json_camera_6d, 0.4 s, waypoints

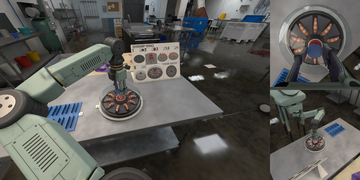R -89 6 565, 0 78 63, 74 43 -52, 46. Base. Camera 1313, 0 -78 -63
{"arm": {"position": [-0.089, 0.006, 0.565], "rotation": [0.670, -0.467, 0.577, 0.743, 0.425, -0.517], "gripper": 0.046}, "base": [0.000, 0.000, 0.000]}

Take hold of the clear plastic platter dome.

{"arm": {"position": [-0.089, 0.017, 0.573], "rotation": [0.662, -0.474, 0.580, 0.749, 0.419, -0.513], "gripper": 0.033}, "base": [-0.001, 0.000, 0.000]}
